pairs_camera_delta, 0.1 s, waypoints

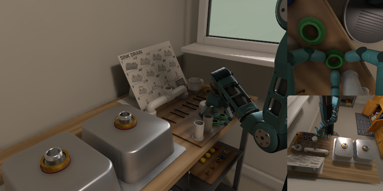R 311 117 978, 4 90 43, -29 42 -86, 41, tips 0 -28 136, 25 14 136, -25 14 136. Base. Camera 553, -4 -90 -43

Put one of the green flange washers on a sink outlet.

position x=+0 y=-1 z=+0 rotation rx=+0.2 ry=+0.0 rz=-0.2 grip=-10 thumb thumb_x=+0 thumb_y=+5 thumb_z=+0 index index_x=-4 index_y=-2 index_z=+0 middle middle_x=+4 middle_y=-2 middle_z=+0 | base forward=+0 left=+0 turn_left=+0.0
